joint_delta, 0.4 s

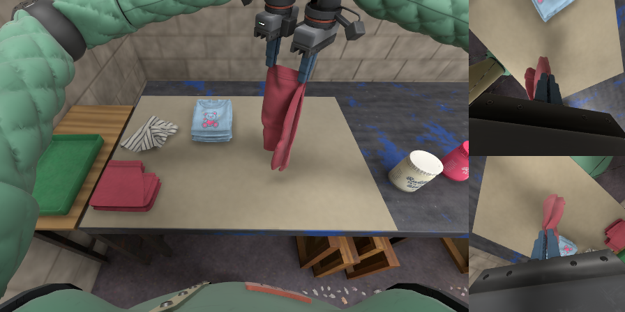R joints 90 50 -74 124 99 -103 30, 622 -180 1235, 0 0 -100, -71 71 0, 5. L joints 92 19 -79 102 94 -101 -51, 699 -105 1235, 0 0 -100, 71 -71 0, 3. Torso joints 771. Base. Head 0 52. Camera 141 -3 1523, 61 0 -79, 0 -100 0

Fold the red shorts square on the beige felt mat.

R524488479481506509411495 L505518503509508496572502 T497 B500500500
